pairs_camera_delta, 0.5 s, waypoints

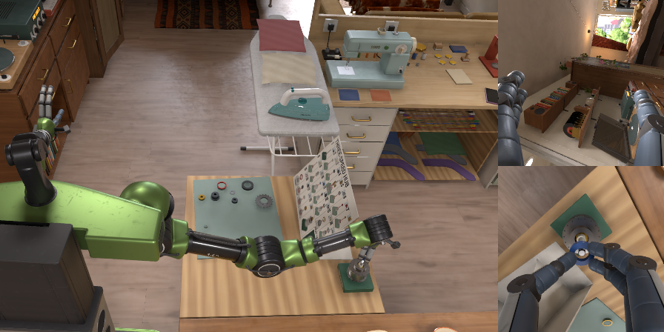R 404 301 1542, -6 70 71, -48 61 -63, 13, tips 0 -14 145, 12 16 146, -12 16 146. L -695 -230 1598, 5 -90 43, -6 43 90, 126, tips 0 75 145, 12 -74 147, -12 -74 147. Base. Camera 2203, 7 -70 -71

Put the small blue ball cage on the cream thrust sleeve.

R: position x=-3 y=+28 z=+29 grip=-13 thumb thumb_x=+0 thumb_y=+2 thumb_z=-1 index index_x=+0 index_y=-2 index_z=+0 middle middle_x=+0 middle_y=-2 middle_z=-1 | L: rotation rx=+0.0 ry=+0.1 rz=-0.1 | base forward=+0 left=+0 turn_left=+0.0
